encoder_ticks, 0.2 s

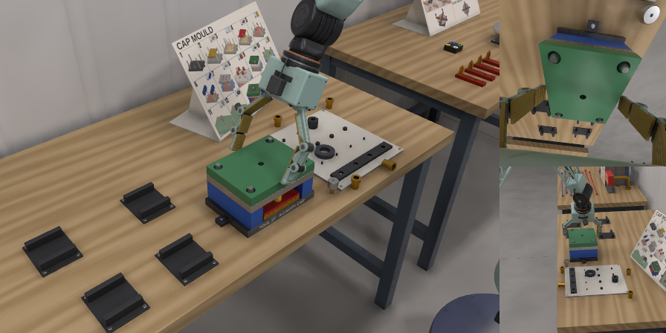R joints 59 32 116 58 28 69, 537 -571 103, 47 0 -88, 0 100 0, 165. Torso joints 56. Camera 1166 99 780, -53 -60 -60, -75 66 0
2717,2417,3372,2713,2371,2838,165,56

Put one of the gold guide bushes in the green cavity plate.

2718,2391,3370,2665,2385,2883,165,56
